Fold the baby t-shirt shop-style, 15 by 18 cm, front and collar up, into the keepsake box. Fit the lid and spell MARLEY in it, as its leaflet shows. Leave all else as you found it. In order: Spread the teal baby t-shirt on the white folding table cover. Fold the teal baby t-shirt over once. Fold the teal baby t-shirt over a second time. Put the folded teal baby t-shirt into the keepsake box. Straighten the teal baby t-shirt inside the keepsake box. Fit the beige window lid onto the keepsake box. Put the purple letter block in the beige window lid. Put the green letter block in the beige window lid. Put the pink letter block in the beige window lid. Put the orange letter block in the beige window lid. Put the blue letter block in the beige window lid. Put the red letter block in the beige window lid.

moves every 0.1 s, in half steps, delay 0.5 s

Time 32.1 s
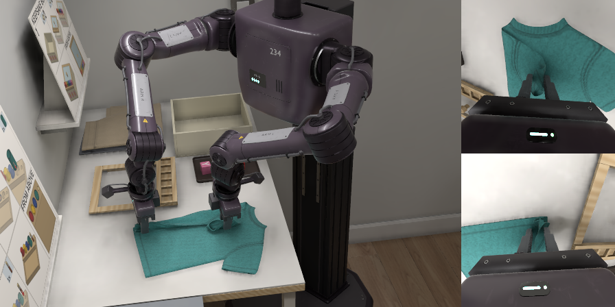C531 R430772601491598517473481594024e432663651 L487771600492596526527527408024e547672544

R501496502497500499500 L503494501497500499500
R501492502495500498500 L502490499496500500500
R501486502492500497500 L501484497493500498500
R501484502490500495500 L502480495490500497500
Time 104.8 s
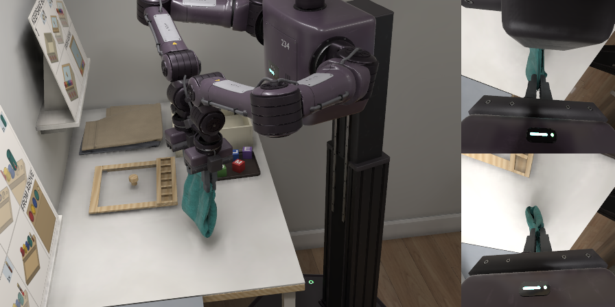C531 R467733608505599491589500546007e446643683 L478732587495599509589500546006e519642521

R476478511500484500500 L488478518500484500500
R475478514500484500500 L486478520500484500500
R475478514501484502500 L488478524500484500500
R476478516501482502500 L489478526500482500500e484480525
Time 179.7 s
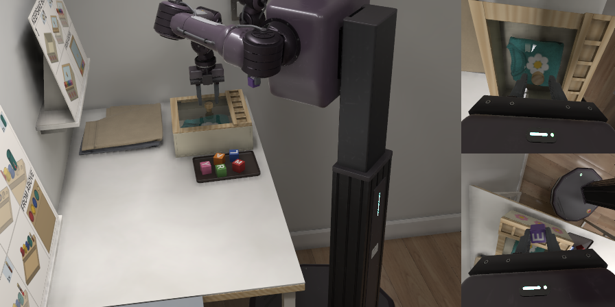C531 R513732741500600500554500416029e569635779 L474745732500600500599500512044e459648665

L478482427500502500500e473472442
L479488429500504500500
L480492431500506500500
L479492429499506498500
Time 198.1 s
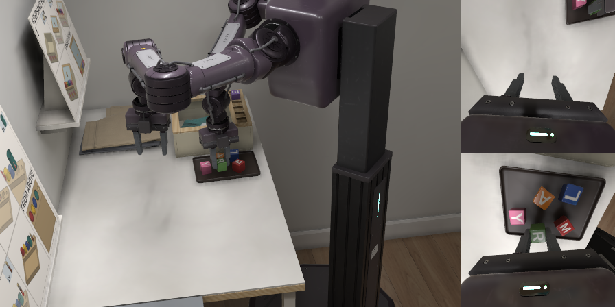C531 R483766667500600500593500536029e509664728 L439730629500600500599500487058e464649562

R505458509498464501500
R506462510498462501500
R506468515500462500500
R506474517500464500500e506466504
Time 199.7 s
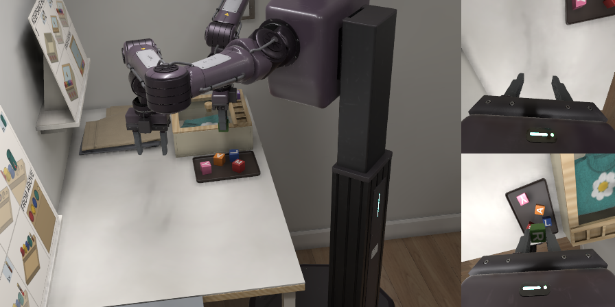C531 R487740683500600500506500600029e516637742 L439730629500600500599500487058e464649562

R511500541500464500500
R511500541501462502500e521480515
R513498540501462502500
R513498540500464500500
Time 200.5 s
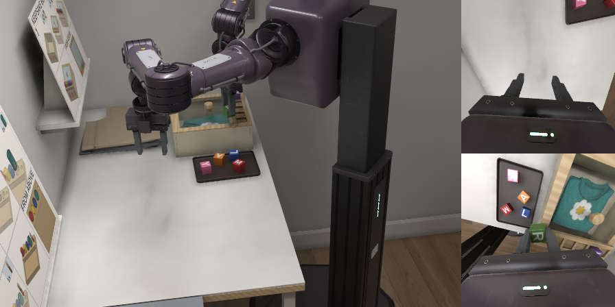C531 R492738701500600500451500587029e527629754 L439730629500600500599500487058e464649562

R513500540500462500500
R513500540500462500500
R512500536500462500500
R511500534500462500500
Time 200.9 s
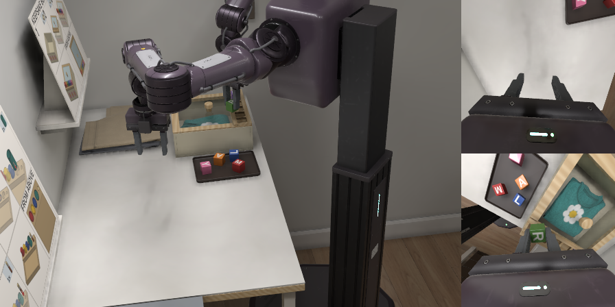C531 R494738710500600500428500570029e533625758 L439730629500600500599500487058e464649562

R510504532500462500500e519506516
R510510531500464500500e517518521
R508516527501464502500e513528523
R506518521501462502500e506526517
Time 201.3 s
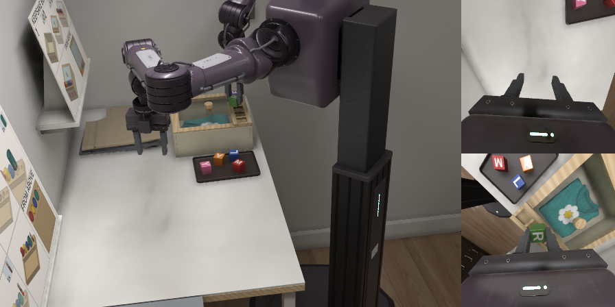C531 R496738719500600500412500547029e538623762 L439730629500600500599500487058e464649562

R506518510500462500500e500524511
R504516505500466500500e498528511
R503516501500478500500e497524510
R503514501e494516502
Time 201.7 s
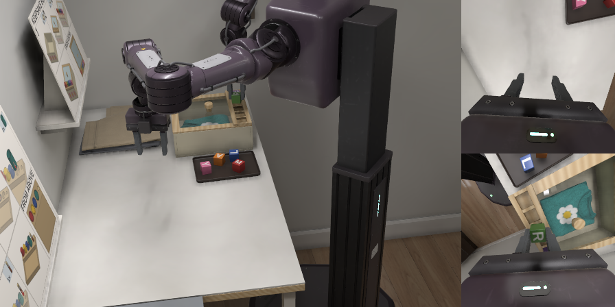C531 R498739726500600500402501520029e543624765 L439730629500600500599500487058e464649562

hold
hold
hold
R504500500
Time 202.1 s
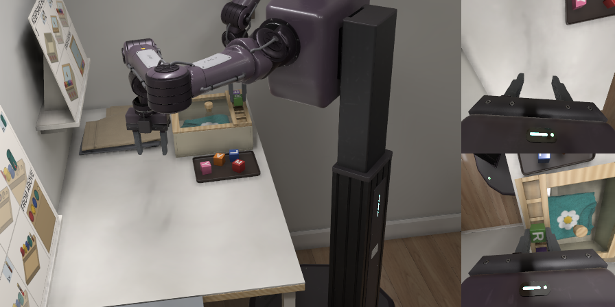C531 R499743729500600500400500492029e544630769 L439730629500600500599500487058e464649562

R504504500
R503506501
R503508501
R503512501
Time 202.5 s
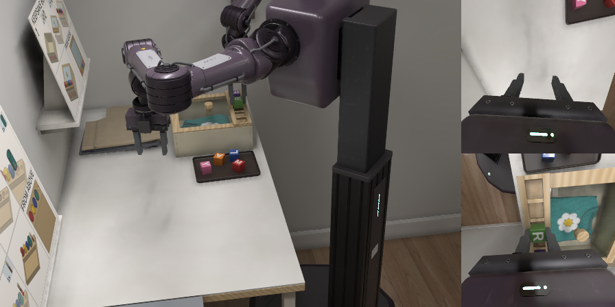C531 R499745729500600500401500489029e544631769 L439730629500600500599500487058e464649562

R503514501
R503512501
R504508499
R504504499
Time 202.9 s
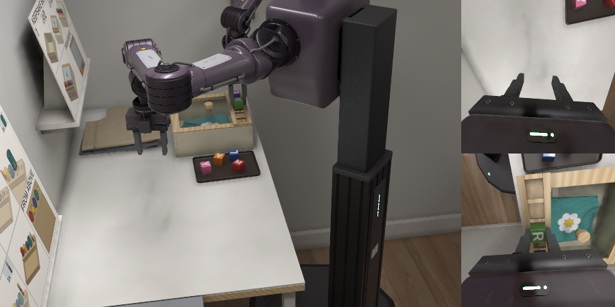C531 R499746729500600500401500489029e543632769 L439730629500600500599500487058e464649562

hold
R504502500500500500500
hold
R504502500500500500511
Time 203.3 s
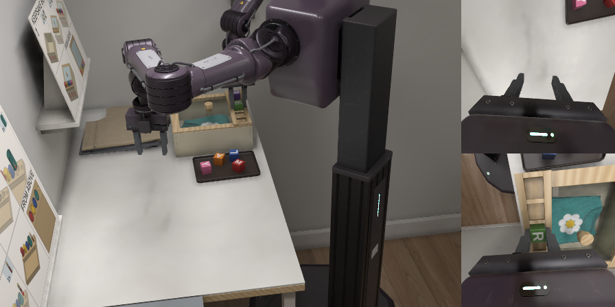C531 R499749729500600500401500489029e542634769 L439730629500600500599500487058e464649562

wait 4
R502500499
hold
hold
hold
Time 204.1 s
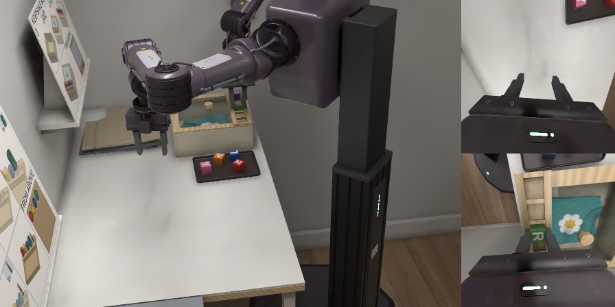C531 R499749729500600500401500489029e542634769 L439730629500600500599500487058e464649562

R503490501
R503480501
R503474501
R504472499
R500472496
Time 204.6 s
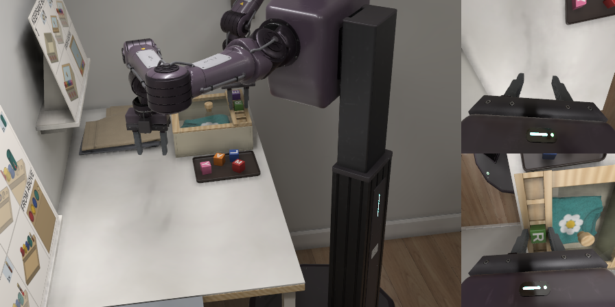C531 R499750729500600500401500489040e542634769 L439730629500600500599500487058e464649562

R498476490500498500500
R491478478
R486480463500498500500
R480488454
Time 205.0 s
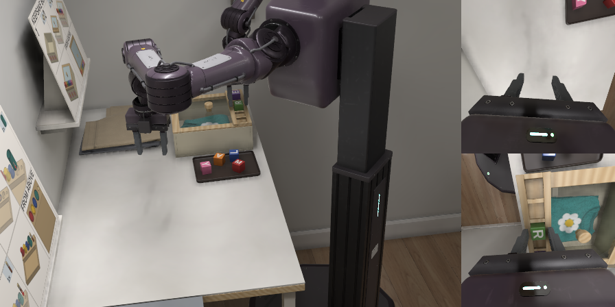C531 R499746729500600500401500489040e544632769 L439730629500600500599500487058e464649562

R479494450500498500500
R478498448500498500500
R477500447500496500500
R477502445
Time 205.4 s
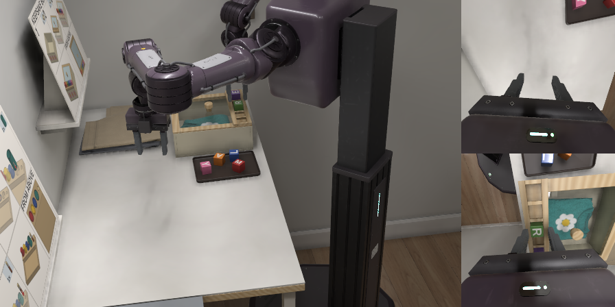C531 R498741727500600500401500488040e543629768 L439730629500600500599500487058e464649562

R475502441498496501500
R475502441
R475502441501496502500
R476504443
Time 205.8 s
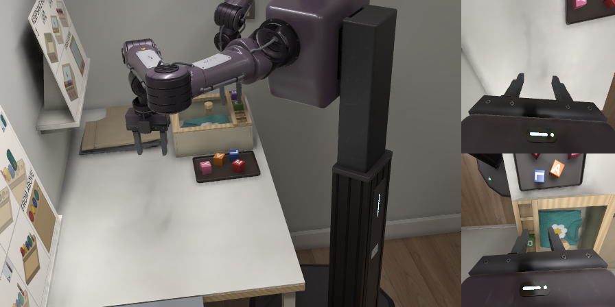C531 R493739716500600500401500486040e535629762 L439730629500600500599500487058e464649562

R477504445500496500500
R477504447
R479506450498496501500
R480506454
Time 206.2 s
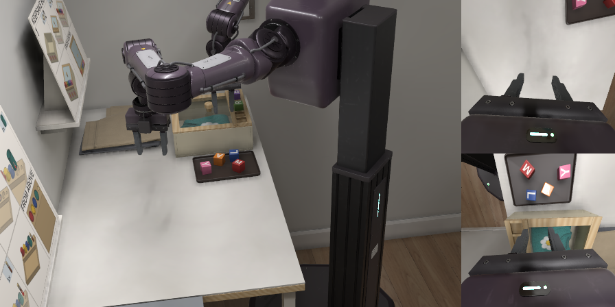C531 R487740703500600500401500484040e526631754 L439730629500600500599500487058e464649562

R482508458501496502500
R484518459
R485528461500498500500
R486542463498498501500
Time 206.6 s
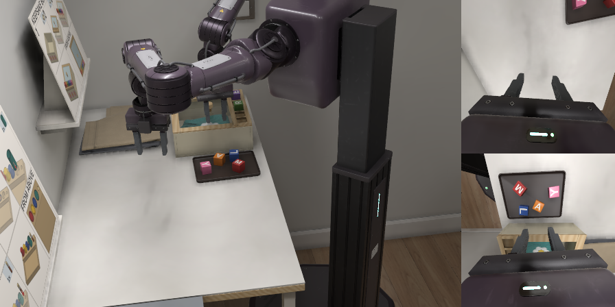C531 R481741691500600500402501481040e518634743 L439730629500600500599500487058e464649562

R488552468498496501500
R491554476e484552470
R494550485501498502500e489560483
R499546492e495562493 Le498496501
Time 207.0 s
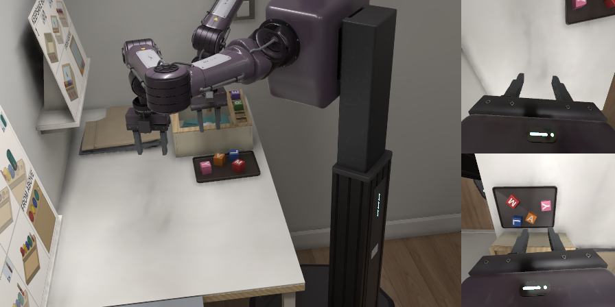C531 R476744681500600501402500478040e512637734 L439730629500600500599500487058e464649562

R500542496e496558495
R501540497e501550497
R502536499e499540492
R503530501e499532492
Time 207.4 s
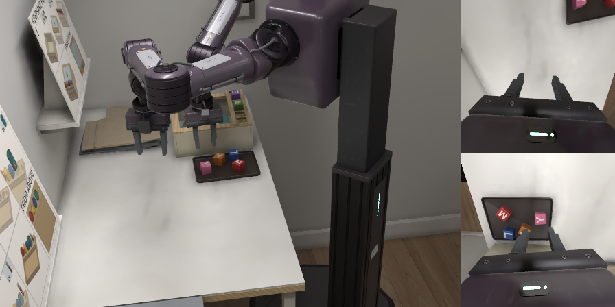C531 R472754674500600500403500476040e508646727 L439730629500600500599500487058e464649562

R502526499e503530497
R503522501e504528499
R503518501e504522499
Re500514496
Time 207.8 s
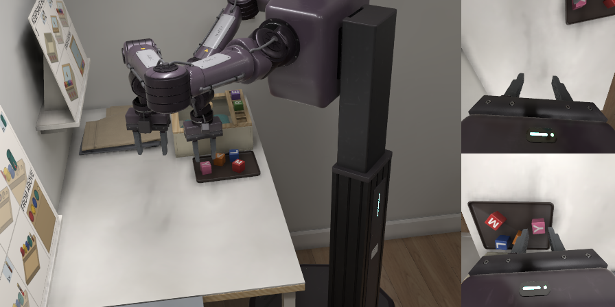C531 R472764672500600500403500476040e508658726 L439730629500600500599500487058e464649562

hold
hold
R503498501500500500460
hold
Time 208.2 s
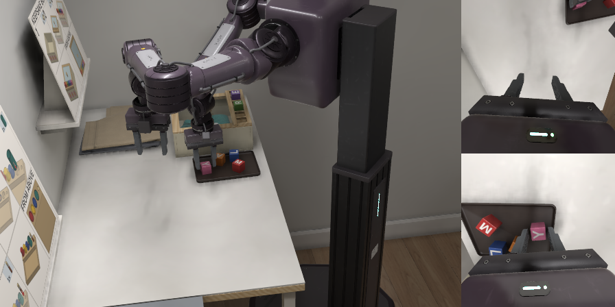C531 R472771672500600500403500476040e508665725 L439730629500600500599500487058e464649562

hold
hold
hold
hold
hold
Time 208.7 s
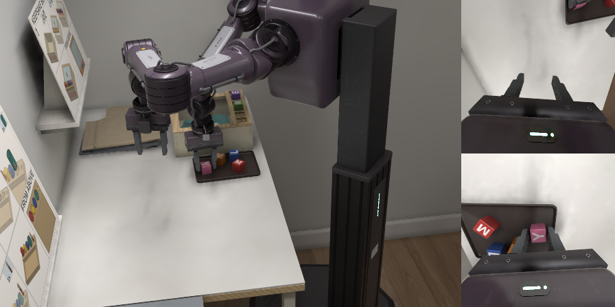C531 R472772672500600500403500476040e509666725 L439730629500600500599500487058e464649562

hold
R502492499
R502484499500502500500e501506504
R504478500500514500500e507516512
R504474500500530500500
R503470501500536500500
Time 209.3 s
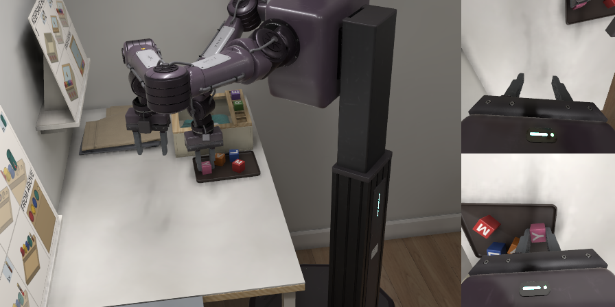C531 R472772672500600500403500476029e509666725 L439730629500600500599500487058e464649562

R503466501500538500500e497486503
R503460501500538500500
R503456501500536500500
R504450505500536500500
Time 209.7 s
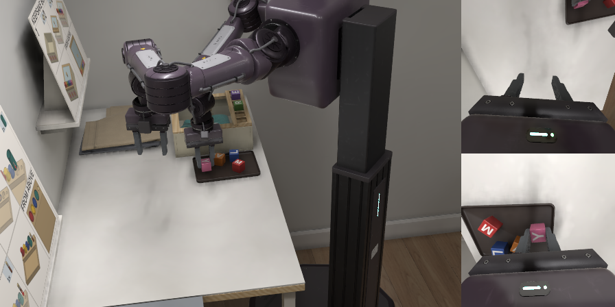C531 R472769672500600500401500483029e509667727 L439730629500600500599500487058e464649562

R505446509500538500500e500460511
R507448512500538500500e496442506
R508454514500536500500e499440509
R507464519500536500500e504448509
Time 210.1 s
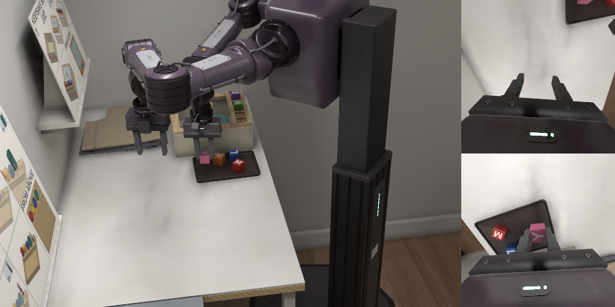C531 R472761672500600500401500512029e509665729 L439730629500600500599500487058e464649562

R509472524500538500500e507460512
R512478530500538500500e510468520 Le499498503
R513478538500536500500e513476529
R513480544500536500500e517474534
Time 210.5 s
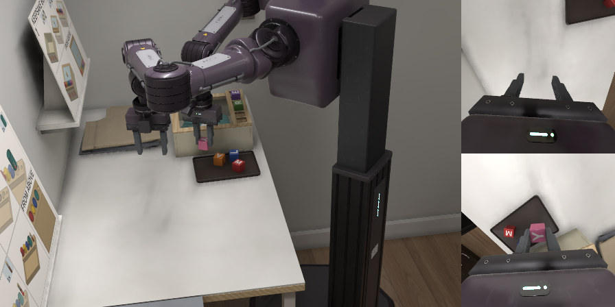C531 R472750674500600500408500539029e510657732 L439730629500600500599500487058e464649562

R517484549500538500500e519474533
R518484553500538500500e523480536
R519482555500536500500e527488543
R518486557500536500500e531494548
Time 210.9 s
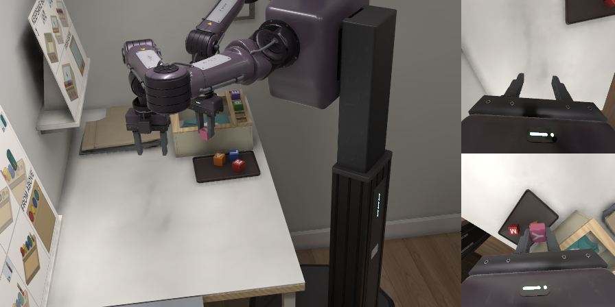C531 R474744680500600500423500564029e511648736 L439730629500600500599500487058e464649562

R519488559500536500500
R519490559499538498500
R519492559500538500500e534490538
R517496556500536500500e530480529
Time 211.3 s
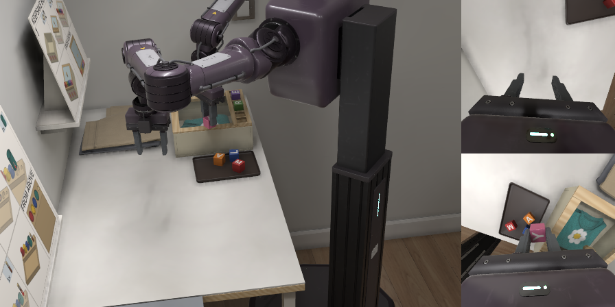C531 R477741691500600500444500583029e516642745 L439730629500600500599500487058e464648562

R518496553500536500500e530486527
R518498551500536500500
R516498552502536499500
R516500554502538499500
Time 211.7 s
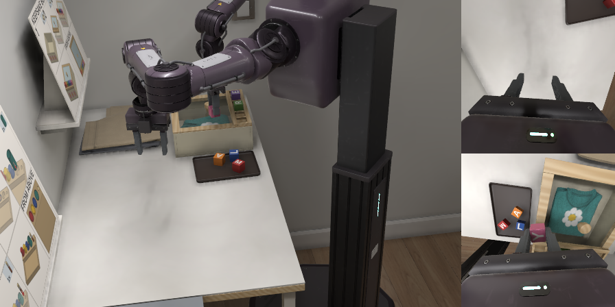C531 R480738704500600500470500595029e524641755 L439730629500600500599500487058e464649562

R516500554500538500500
R518498553500536500500
R518498553500536500500
R518500551500538500500
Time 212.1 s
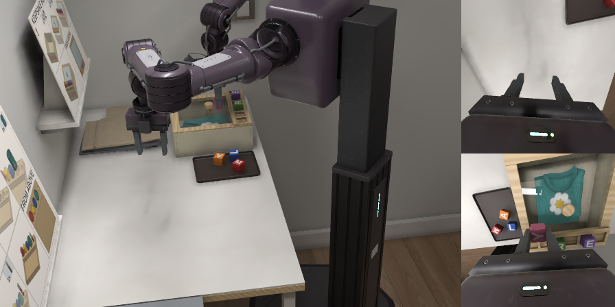C531 R484738715500600500497500600029e531639762 L439730629500600500599500487058e464649562

R516500552500538500500
R516500552501536502500
R516500552500536500500
R518500551500536500500
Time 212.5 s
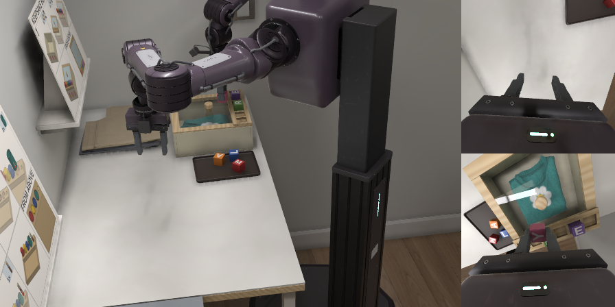C531 R487738727500600500525500597029e539640769 L439730629500600500599500487058e464649562

R517498549500536500500
R516500547500538500500e525500510
R514500546500538500500
R512500542500536500500
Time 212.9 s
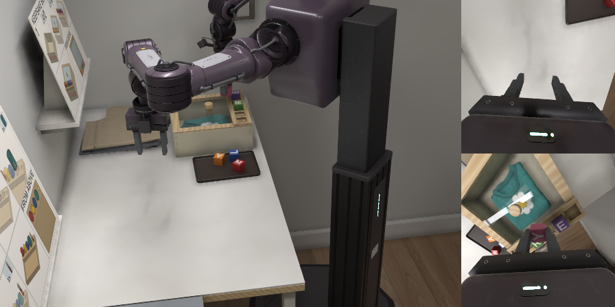C531 R490738738500600500552500586029e548642774 L439730629500600500599500487058e464649562

R514502537502536499500
R512510532502536499500
R511518528501538502500
R508522521501538502500
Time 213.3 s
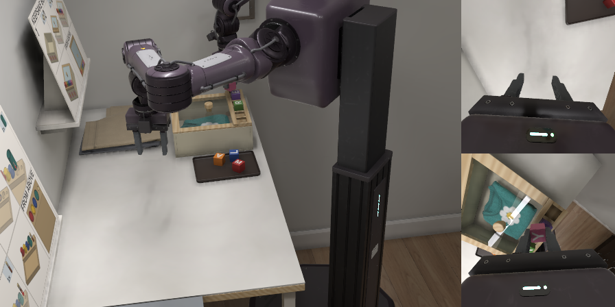C531 R493738749500600500574500567029e555642777 L439730629500600500599500487058e464649562

R504520511500536500500
R503518503500536500500
R503516501500534500500
R503510501500522500500
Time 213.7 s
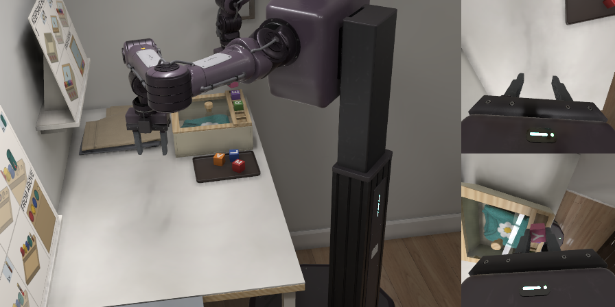C531 R495740757501600500590499544029e560644779 L439730629500600500599500487058e464649562

hold
hold
R501500497
R501502497
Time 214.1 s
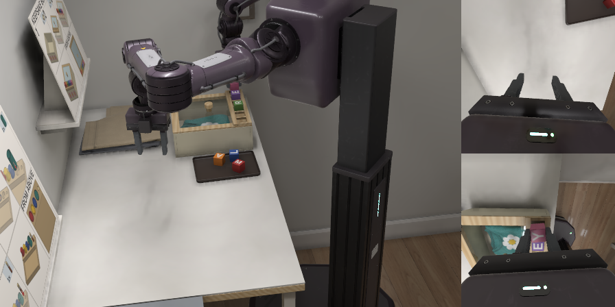C531 R496745759500600500598500518029e561648780 L439730629500600500599500487058e464649562

R502506499
R504508499
R504512499
R502512499
